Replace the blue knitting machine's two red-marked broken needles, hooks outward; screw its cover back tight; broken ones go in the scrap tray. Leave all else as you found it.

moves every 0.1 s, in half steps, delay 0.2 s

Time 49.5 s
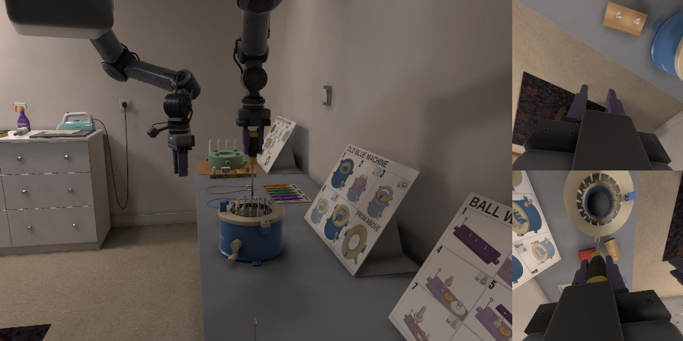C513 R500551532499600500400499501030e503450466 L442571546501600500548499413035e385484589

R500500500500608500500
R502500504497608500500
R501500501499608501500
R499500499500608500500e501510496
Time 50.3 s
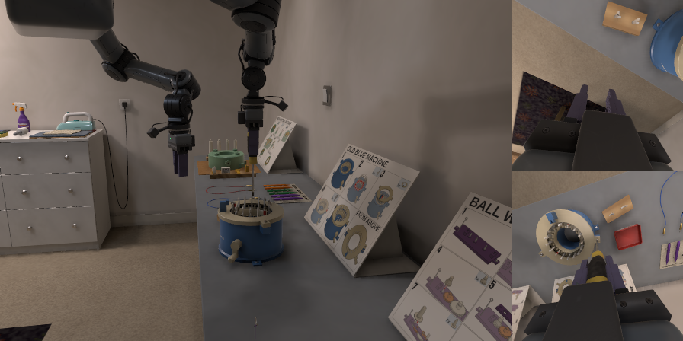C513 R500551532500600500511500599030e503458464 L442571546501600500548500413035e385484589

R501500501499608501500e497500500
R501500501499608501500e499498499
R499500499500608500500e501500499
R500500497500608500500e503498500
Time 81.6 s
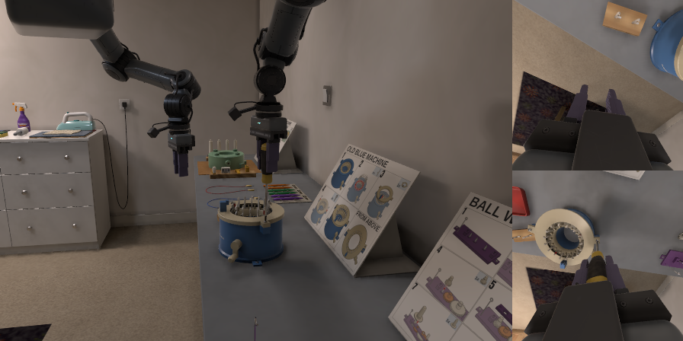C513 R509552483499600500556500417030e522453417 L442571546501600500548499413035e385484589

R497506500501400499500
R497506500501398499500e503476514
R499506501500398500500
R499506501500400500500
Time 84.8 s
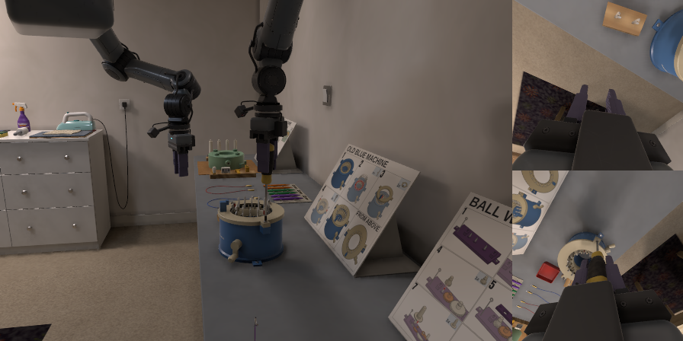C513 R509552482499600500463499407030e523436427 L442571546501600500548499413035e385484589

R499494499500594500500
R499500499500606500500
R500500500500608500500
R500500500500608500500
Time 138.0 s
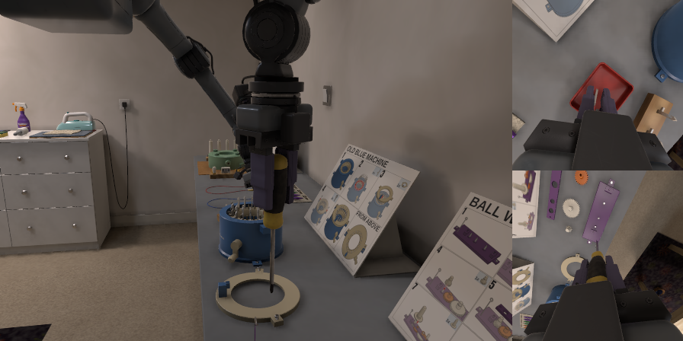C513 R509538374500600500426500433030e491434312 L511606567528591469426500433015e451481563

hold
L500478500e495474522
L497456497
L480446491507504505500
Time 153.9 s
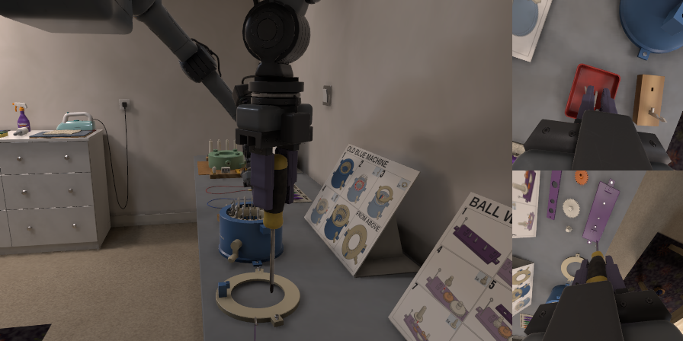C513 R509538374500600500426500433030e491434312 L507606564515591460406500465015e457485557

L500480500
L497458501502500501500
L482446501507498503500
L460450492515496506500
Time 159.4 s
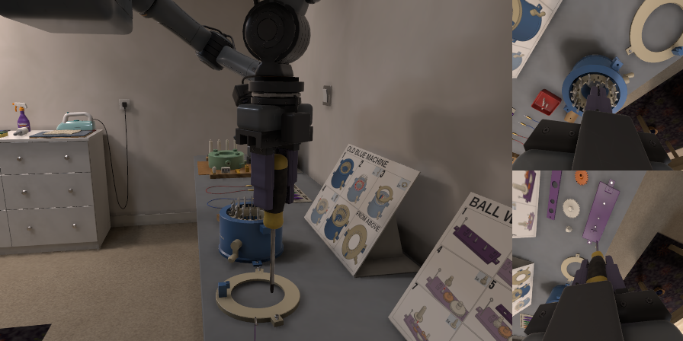C513 R509538374500600500426500433030e491434312 L509574497500600501428500430002e470477552

L500506500
hold
hold
L500500500
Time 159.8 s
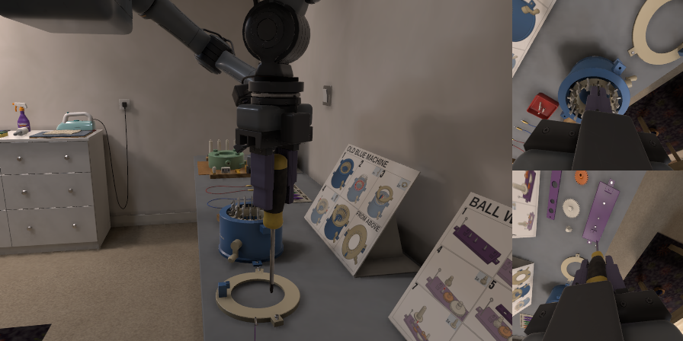C513 R509538374500600500426500433030e491434312 L508578497500600500428500430002e470478552

L501504498
L501508498
L501510498
L501512498
L501512498e503498497
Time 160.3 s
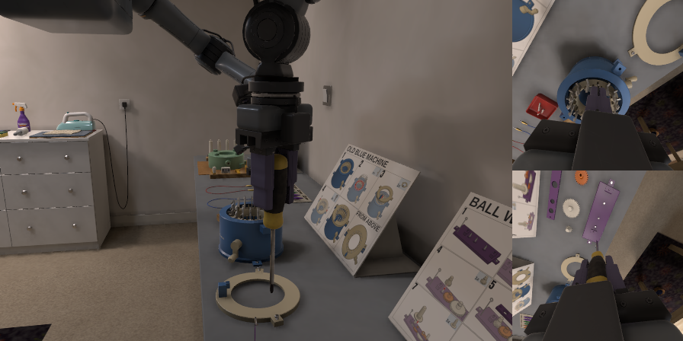C513 R509538374500600500426500433030e491434312 L509580497500600500428500431002e470479551

L500510500
L500510500
L500512500
L500512500
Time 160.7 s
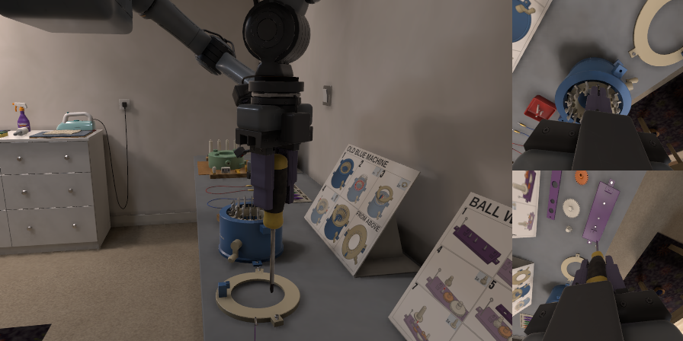C513 R509538374500600500426500433030e491434312 L509582497500600500428500430002e470479550

L500510500
L500510500
L500510500
L500512500
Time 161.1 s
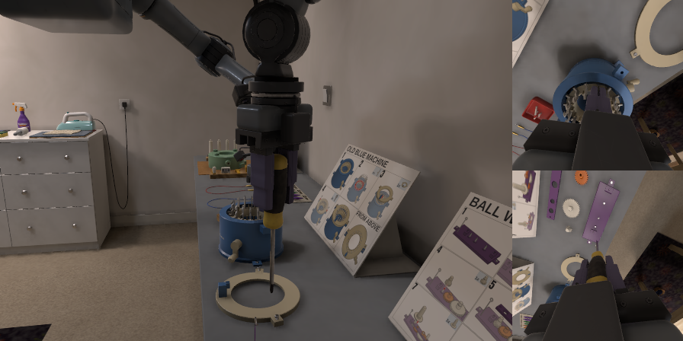C513 R509538374500600500426500433030e491434312 L509585497500600500428500430002e470480549

L500508500
hold
L500502500
hold
L500500500
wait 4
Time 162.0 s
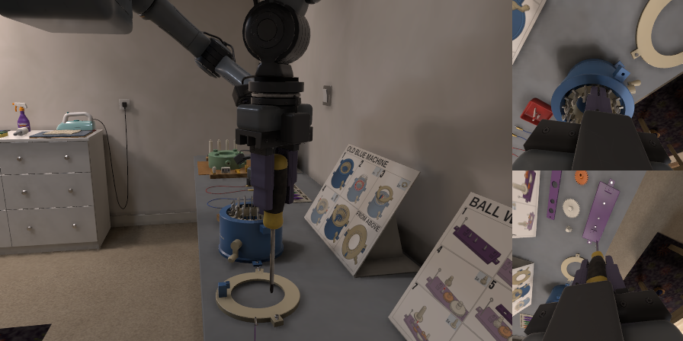C513 R509538374500600500426500433030e491434312 L509586497500600500428500430002e470481549

L500500500500500500510
L500500500500500500507
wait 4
L500492500
L500472500
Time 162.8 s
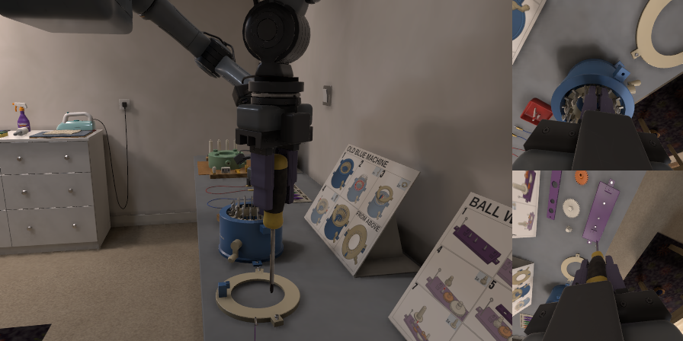C513 R509538374500600500426500433030e491434312 L509586497500600500428500430009e470481549

L499456497500498500527
L496448489500494500500
L488458467500482500500
L477480427500464500500
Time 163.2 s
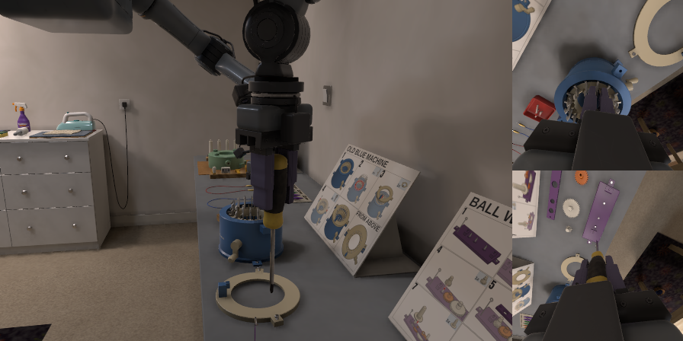C513 R509538374500600500426500433030e491434312 L508579496500600500429500430009e470478551

L467496394500450500500e525530441
L464500382500444500500e531530428
L463500384500440500500e524536419
L460502381499440502500e517542409
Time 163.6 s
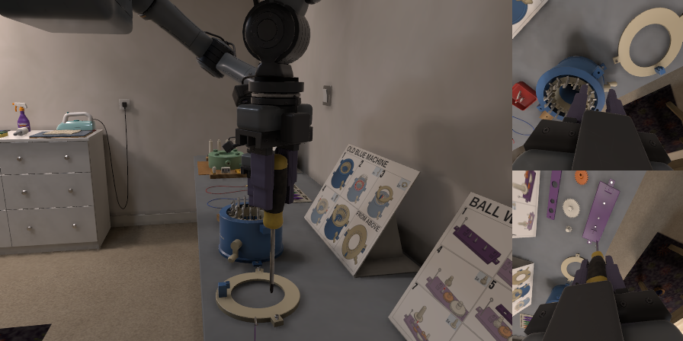C513 R509538374499600500426500433030e491434312 L503575478500600500453500412036e475484540

L461502383499442502500e510540406
L466508392500446500500e504536408
L472524412500456500500e495530421
L480548439500468500500e485528444
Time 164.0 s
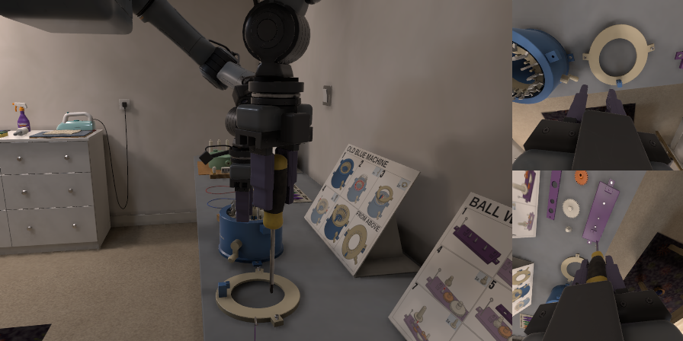C513 R509538374500600500426500433030e491434312 L494575452500600500496500400036e477492519

L489566465498482499500e482526466
L495576487498492499500e482522481
L499572497
L502556501
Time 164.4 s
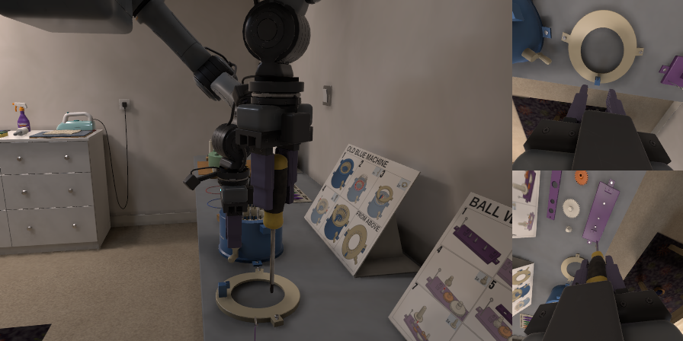C513 R509539374500600500426500433030e491434312 L490587440500600500517500401036e474498510

L501536503
hold
L500502500
hold
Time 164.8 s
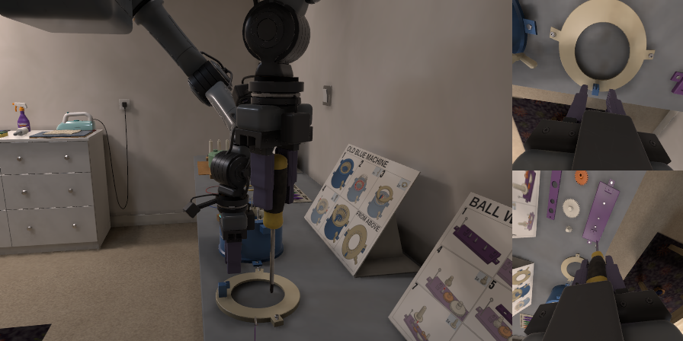C513 R509538374500600500426500433030e491434312 L490598441500600500518500402036e472500508

hold
hold
hold
L501500498
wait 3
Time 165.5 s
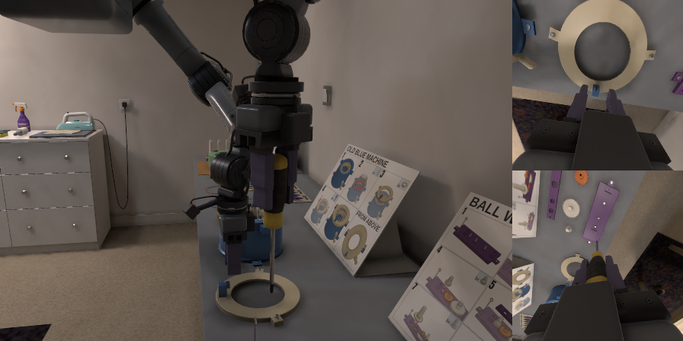C513 R509538374500600500426500433030e491434312 L490598440500600499518499402036e472500508

L487518499
L477534497503502499500
L475538498
L482534497
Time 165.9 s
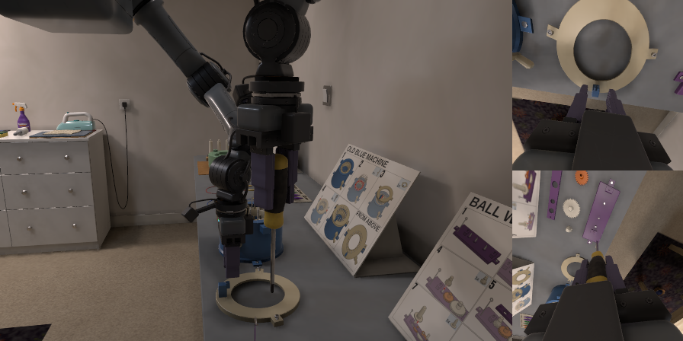C513 R509539374499600500426500433030e491434312 L487602440500600500517500401036e470501507

L489532500
L494528499
L500526500
L502524501e501500487
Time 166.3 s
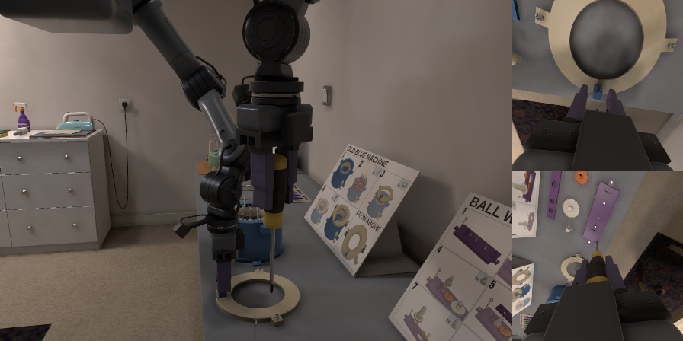C513 R509538374500600500426500433030e491434312 L485609440500600501517501401036e468503505

L500514500
hold
hold
L500500500500500500464
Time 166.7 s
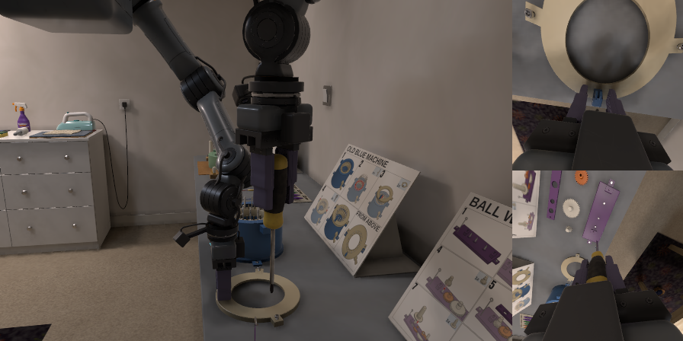C513 R509538374500600500426500433030e491434312 L485612440500600500517500401036e468503503

L500500500
hold
hold
hold
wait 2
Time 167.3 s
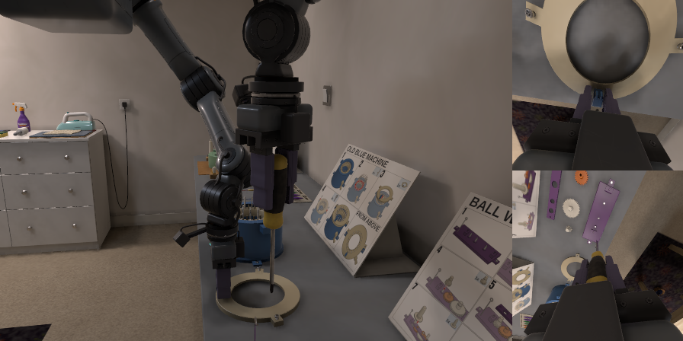C513 R509538374500600500426500433030e491434312 L485612440500600500517500401015e468503503

hold
hold
hold
hold
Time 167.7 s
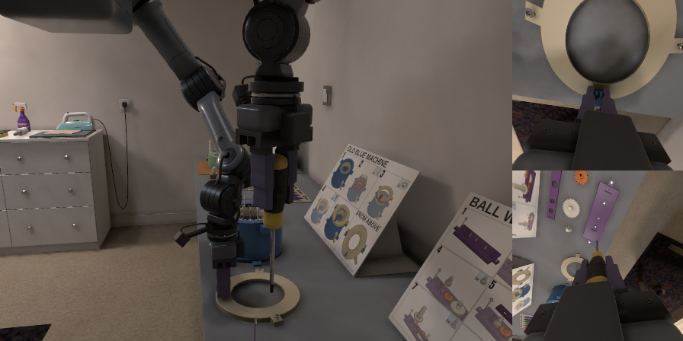C513 R509538374500600500426500433030e491434312 L485612440500600500517500401015e468503503

L500480500
L500456500
L503436499
L501422498e516486524
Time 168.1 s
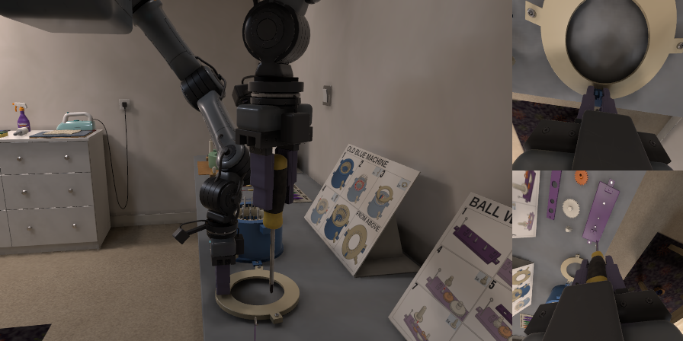C513 R509538374500600500426500433030e491434312 L485607440500600500517500401015e468503505

L500410500e520482519
L501404503
L500404515
L498412530e537462531
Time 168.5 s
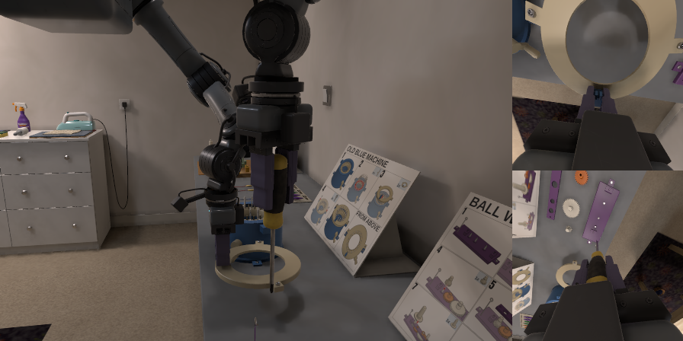C513 R509538374500600500426500433030e491434312 L485588440501600500517500401015e472499511

L496436559e537450555
L494462585e512462579
L491484598e499460593
L490496600e494456595
